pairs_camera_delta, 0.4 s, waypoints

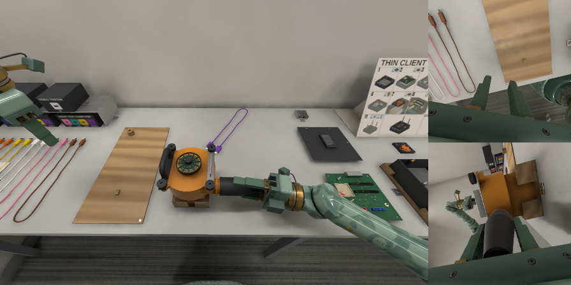R 60 117 421, -98 -13 14, 1 68 73, 47. L -397 -13 376, 1 67 74, 88 35 -33, 30. Base. Head 0 48. Camera 1293, 0 -67 -74

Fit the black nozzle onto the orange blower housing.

R: position x=-8 y=+0 z=+0 grip=-9 | L: position x=+0 y=+0 z=+0 | base forward=+0 left=+0 turn_left=+0.0
